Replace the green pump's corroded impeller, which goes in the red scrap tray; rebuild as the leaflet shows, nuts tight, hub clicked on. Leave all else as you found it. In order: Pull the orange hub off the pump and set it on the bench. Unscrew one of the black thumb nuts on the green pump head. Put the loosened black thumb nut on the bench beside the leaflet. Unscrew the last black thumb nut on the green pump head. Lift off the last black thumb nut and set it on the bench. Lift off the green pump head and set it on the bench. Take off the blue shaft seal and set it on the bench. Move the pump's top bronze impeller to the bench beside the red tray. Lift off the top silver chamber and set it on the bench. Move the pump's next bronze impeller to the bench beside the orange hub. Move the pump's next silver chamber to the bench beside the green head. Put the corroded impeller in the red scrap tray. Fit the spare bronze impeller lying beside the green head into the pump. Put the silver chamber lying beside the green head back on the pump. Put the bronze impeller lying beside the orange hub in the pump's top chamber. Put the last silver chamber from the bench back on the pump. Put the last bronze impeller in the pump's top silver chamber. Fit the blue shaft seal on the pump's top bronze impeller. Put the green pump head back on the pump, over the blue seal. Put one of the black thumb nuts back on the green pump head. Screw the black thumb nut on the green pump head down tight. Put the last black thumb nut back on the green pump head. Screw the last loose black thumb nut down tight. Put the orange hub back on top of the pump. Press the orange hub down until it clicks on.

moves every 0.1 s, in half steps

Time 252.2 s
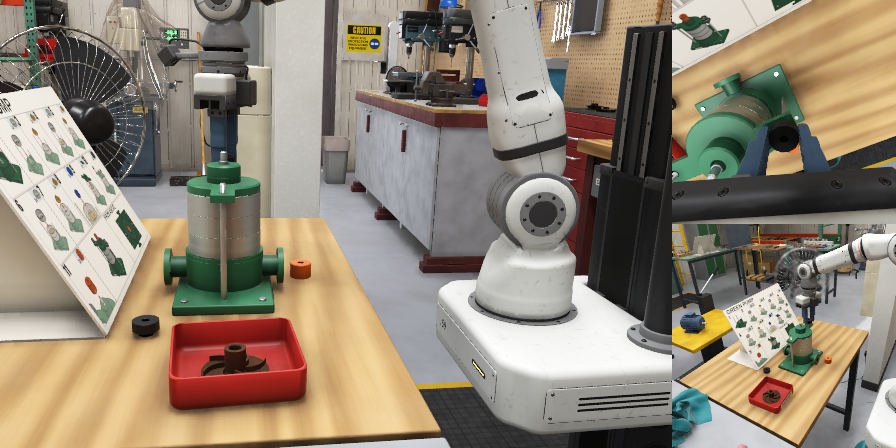C514 R459542481500600500518500598030e555456483

R502506500500612502500
R502506500500612500500
R502506500500612500500
R502506500500612500500
R502506500500612500500
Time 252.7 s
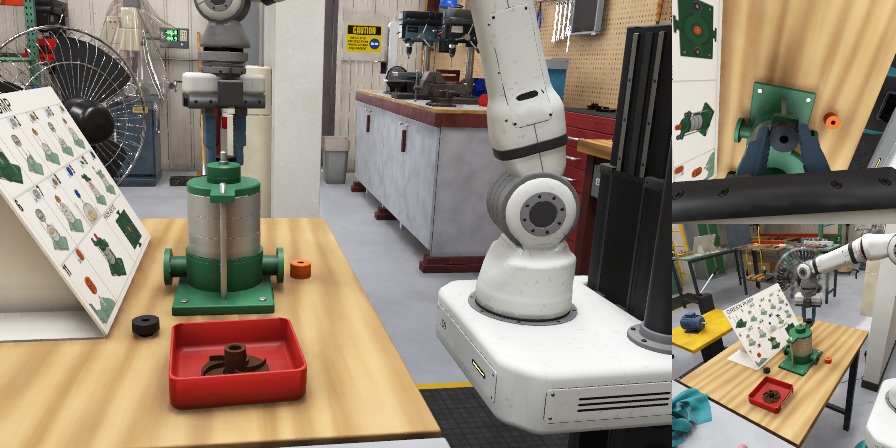C514 R459542481500600500594500534030e555456483

R502506500500612502500
R502506500500612502500
R502506500500612500500
R502506500500612502500
R502506500500612502500
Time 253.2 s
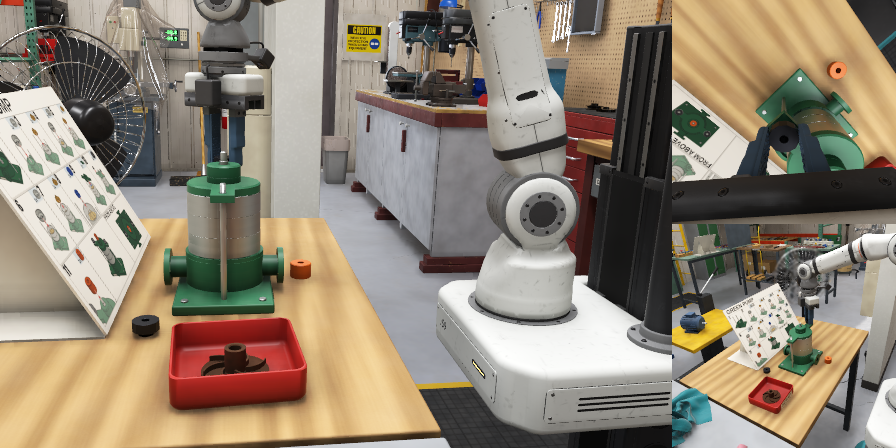C514 R460542481501600500587499451030e555456483

R502506500500612500500
R502506500500604500500
R502506500500570502500
hold
hold
